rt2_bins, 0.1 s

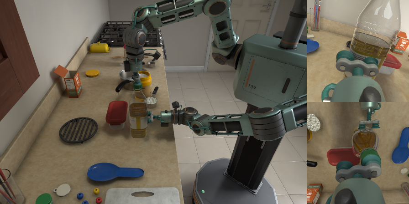R 518 -402 268, 1 1 -100, 53 85 2, 0. L 519 -342 114, 72 -70 0, -70 -72 1, 0. Camera 1030 187 719, -59 -56 -58, -69 72 0

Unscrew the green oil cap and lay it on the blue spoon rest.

0 131 127 128 128 128 167 255 128 128 128 128 128 128 255
